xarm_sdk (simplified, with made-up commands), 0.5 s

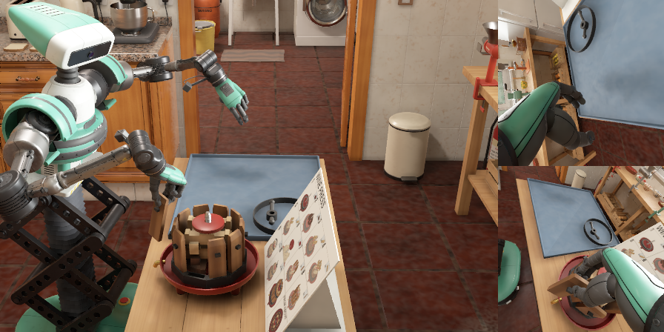R 435 -322 225, -20 1 -98, 56 82 -11, 7, tips 15 34 124, 24 56 125, 7 56 126, -10 43 56, -22 42 51. L 509 299 212, 21 51 -83, -68 69 25, 52, tips 15 -13 125, 24 -80 126, 7 -81 126, -10 -40 66, -22 -39 60. Base. Camera 900 -1619 1030, -16 87 -46, 98 18 0
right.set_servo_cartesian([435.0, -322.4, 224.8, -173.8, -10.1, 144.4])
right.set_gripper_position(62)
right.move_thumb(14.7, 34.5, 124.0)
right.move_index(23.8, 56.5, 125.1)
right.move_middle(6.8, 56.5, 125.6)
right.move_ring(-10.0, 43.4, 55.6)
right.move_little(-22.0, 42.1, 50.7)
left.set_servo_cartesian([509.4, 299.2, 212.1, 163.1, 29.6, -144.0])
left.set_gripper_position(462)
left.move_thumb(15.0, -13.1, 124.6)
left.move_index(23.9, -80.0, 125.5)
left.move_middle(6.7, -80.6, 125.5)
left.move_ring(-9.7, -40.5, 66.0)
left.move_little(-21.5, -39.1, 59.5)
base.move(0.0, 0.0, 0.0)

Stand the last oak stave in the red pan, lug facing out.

right.set_servo_cartesian([488.2, -443.4, 216.3, -180.7, -1.6, 166.4])
right.set_gripper_position(0)
right.move_thumb(16.2, 52.0, 118.1)
right.move_index(21.7, 47.9, 122.1)
right.move_middle(5.8, 47.5, 121.6)
right.move_ring(-9.9, 42.9, 55.6)
right.move_little(-21.3, 41.2, 51.4)
left.set_servo_cartesian([509.7, 299.2, 212.2, 163.0, 29.6, -144.0])
left.move_thumb(15.2, -12.7, 124.6)
left.move_index(23.9, -79.8, 125.5)
left.move_middle(6.7, -80.7, 125.5)
left.move_ring(-9.8, -40.4, 65.2)
left.move_little(-21.3, -39.2, 59.6)
base.move(0.0, 0.1, 0.0)
